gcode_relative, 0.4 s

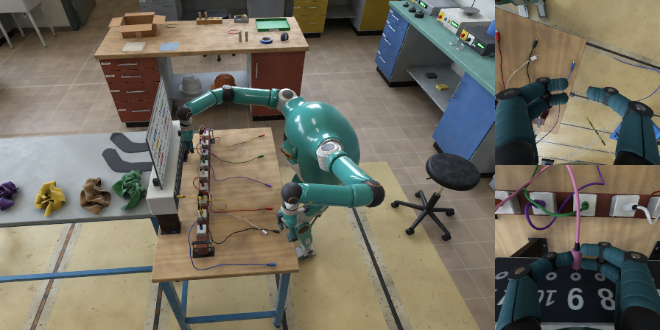R 633 -189 197, 1 0 -100, 19 98 0, 7, tips 0 -13 129, 12 11 130, -12 10 130. L 395 488 270, 0 0 -100, 2 100 0, 24, tips 0 21 129, 12 -20 130, -12 -20 130. Base. Camera 749 1076 1300, -23 -67 -70, -94 33 -1

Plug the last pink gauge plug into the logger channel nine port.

T1 G91 G1 X7.2 Y-2.9 Z-5.2 A-0.1 B-0.5 C0.0 S0.0
T2 G91 G1 X0.0 Y0.0 Z0.0 A0.0 B0.0 C0.0 S23.9
